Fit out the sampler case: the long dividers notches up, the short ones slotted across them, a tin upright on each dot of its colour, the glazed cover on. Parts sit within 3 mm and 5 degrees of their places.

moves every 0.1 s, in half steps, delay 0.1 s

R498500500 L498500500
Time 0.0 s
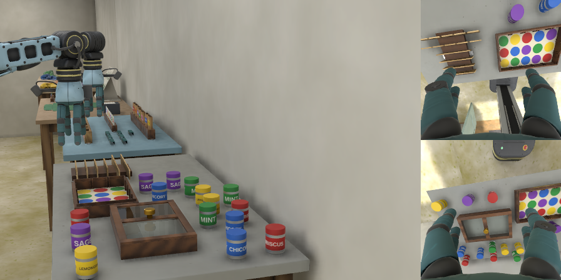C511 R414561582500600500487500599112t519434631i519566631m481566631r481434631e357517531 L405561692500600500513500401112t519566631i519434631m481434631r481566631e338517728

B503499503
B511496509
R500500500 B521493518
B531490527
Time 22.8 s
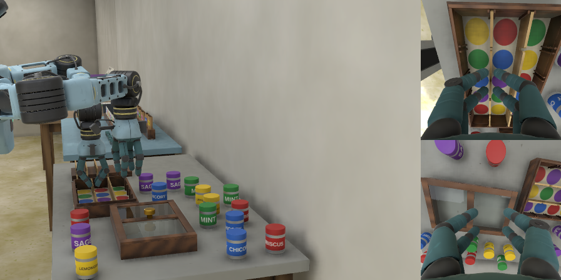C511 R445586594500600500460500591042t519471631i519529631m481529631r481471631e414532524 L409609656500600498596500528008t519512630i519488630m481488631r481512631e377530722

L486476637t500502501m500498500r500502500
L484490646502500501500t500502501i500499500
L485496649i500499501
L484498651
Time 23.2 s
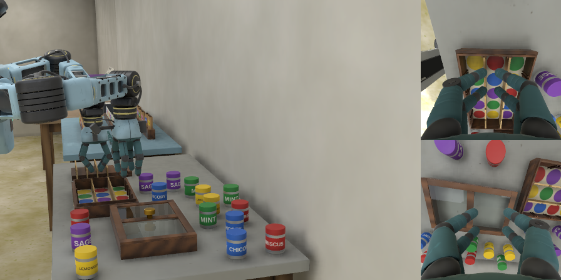C511 R445586594500600500460500591042t519471631i519529631m481529631r481471631e414532524 L407604675500600498596500528012t519514631i519486630m481486631r481514631e364526735

L484500651
L483502653
L483502653e406510538
L483500653
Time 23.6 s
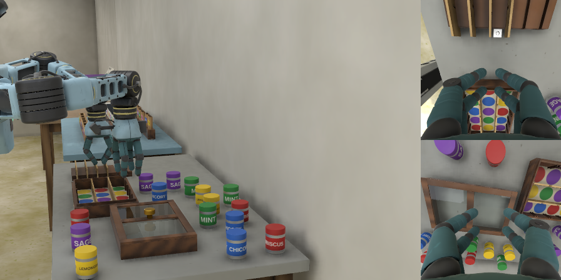C511 R445586594500600500460500591042t519471631i519529631m481529631r481471631e414532524 L405604699500600498596500528014t519515631i519485631m481485631r481514631e347528745

L485502654
L484506651504502500500
L484514646
L486534621
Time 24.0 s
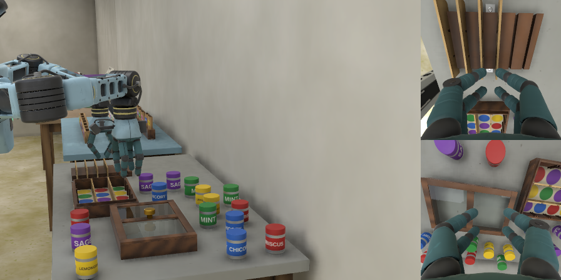C511 R445586594500600500459500591042t519471631i519529631m481529631r481471631e414532524 L403604720500600498596500528014t519515631i519485631m481485631r481514631e333530750

L489554592
L492560556
L496556529
L498536510
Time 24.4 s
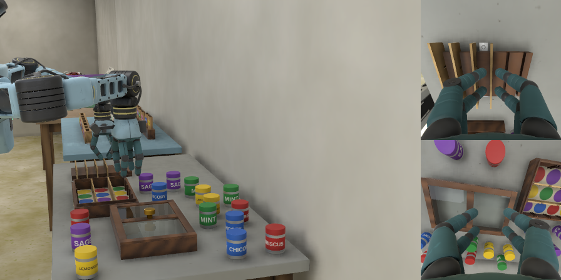C511 R445586594500600500460500591042t519471631i519529631m481529631r481471631e414532524 L402610739500600499596500527014t519515631i519485631m481485631r481514631e329534751

L497520503
hold
hold
hold
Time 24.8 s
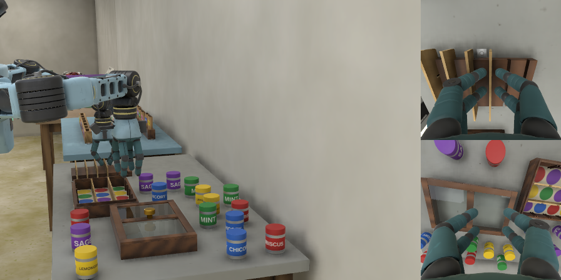C511 R445586594500600500459500591042t519471631i519529631m481529631r481471631e414532524 L401615741500600500596500527014t519515631i519485631m481485631r481514631e330535751

hold
L498502499t500495500i500506499m500504500r500496500
L496502498499498502500
L496504498t500495500i500505500
Lt500495500i500504500m500504500r500496500
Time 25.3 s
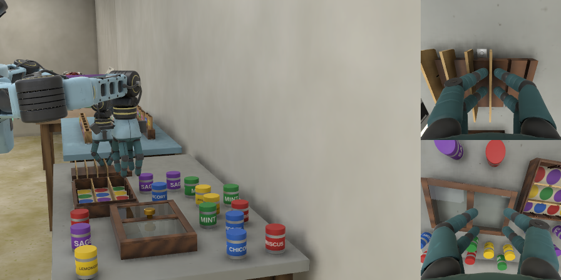C511 R445586594500600500459500591042t519471631i519529631m481529631r481471631e414532524 L401616741500600500596500527006t519511631i519489631m481488631r481512631e330535751

Lt500495500i500504500m500504500r500496500
L498494499t500501500i500501500m500504500
L498470499t500501500i500500499m500499501r500496501
L499442497501502498500t500495498i500507497m500505498r500495498e489478499
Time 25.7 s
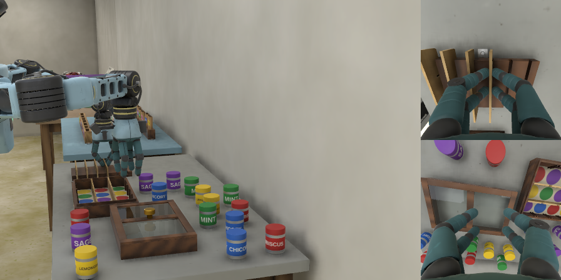C511 R445586594500600500459500591042t519471631i519529631m481529631r481471631e414532524 L401616740499600500596501528001t519508632i519491631m481490631r481509631e330535751

L503416484501510498500t500488495i500516493m500514493r500487493
L507404466501520498500t500484492i500523488m500523487r500479487
L515422434500532500500t500484492i500524487m500523487r500479487
L521448406502542501500
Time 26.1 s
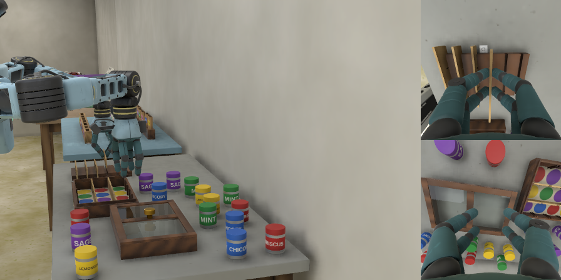C511 R445586594500600500460500591042t519471631i519529631m481529631r481471631e414532524 L402605739501600500597499524000t519507631i519492631m481492630r481507630e328532751

L526474386502548501500r500480488
L529488379503550499500
L529494375501550498500e574482479
L529498375501552498500e581480471
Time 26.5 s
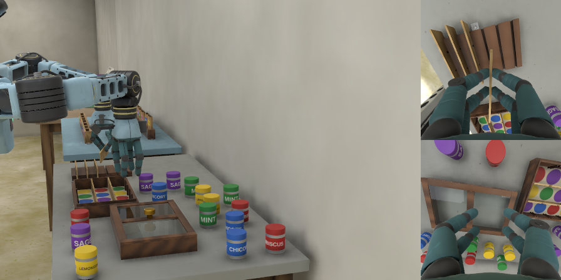C511 R445586594500600500460500591042t519471631i519529631m481529631r481471631e414532524 L406598723500600502600500500000t519507631i519493631m481492630r481506630e336528749

L529500375501552498500
L527500374501552498500
L528500372501552498500
L528500372501552498500
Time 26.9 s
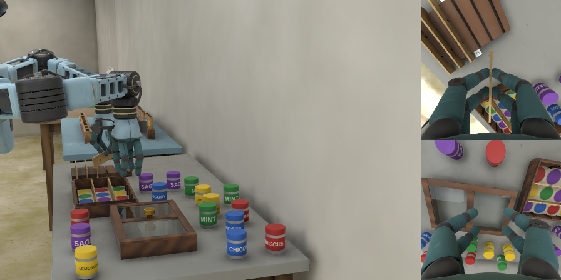C511 R445586594500600500460500591042t519471631i519529631m481529631r481471631e414532524 L411598703502600503596499472000t519507631i519493631m481492630r481506630e349525744

L530498373499552497500
L529500375498552499500e585494434
L529498375501552498500
L529500375501552498500
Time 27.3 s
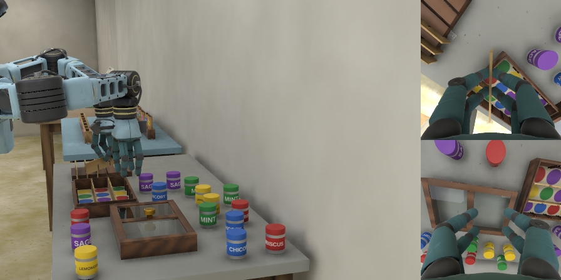C511 R445586594500600500460500591042t519471631i519529631m481529631r481471631e414532524 L416598683503600503584499446000t519507631i519493631m481492630r481506630e363525735

L529500375501552498500
L529500375501552498500
L529498375501552498500
L529498375499552497500
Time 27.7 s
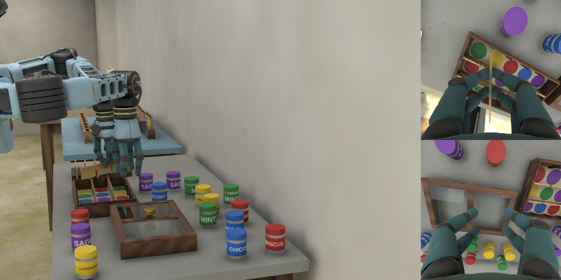C511 R445586594500600500460500591042t519471631i519529631m481529631r481471631e414532524 L421598663504600503565500424000t519507631i519493631m481492630r481506630e376525722

L529502375499552497500i500524486m500521488r500481489
L527506378499550497500
L524516394500542496500
L519522414499532497500
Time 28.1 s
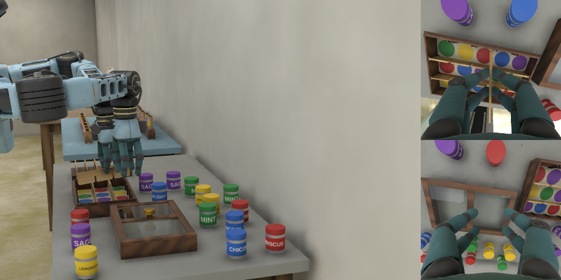C511 R445586594500600500460500591042t519471631i519529631m481529631r481471631e414532524 L426599643505600502541500409000t519507631i519493631m481492630r481506630e385527706

L512520446
L506512472499510497500
hold
hold
